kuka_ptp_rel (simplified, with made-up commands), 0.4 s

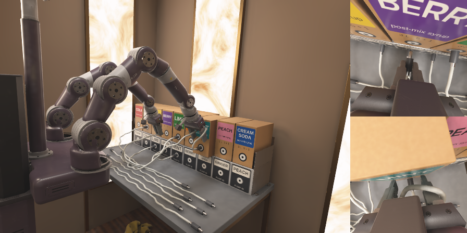R joints 4 23 12 96 12 17 -17, 586 -212 222, 53 3 -85, 5 -100 0, 56. L joints -10 31 16 85 -11 25 19, 593 114 174, 42 1 -91, 1 -100 0, 16. Torso joints 666. Base. Camera -192 -848 488, 68 72 -16, 73 -68 5

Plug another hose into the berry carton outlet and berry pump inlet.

R: PTP_REL {A1 -0.45, A2 0.77, A3 0.37, A4 -0.85, A5 0.99, A6 -2.90, A7 0.03}
R: GRIP(56.3)
L: PTP_REL {A1 0.01, A2 0.21, A3 -0.06, A4 -0.20, A5 0.07, A6 0.10, A7 -0.08}
L: GRIP(0.0)
SET_base({forward -0.4, left 0.0, turn_left -0.04})
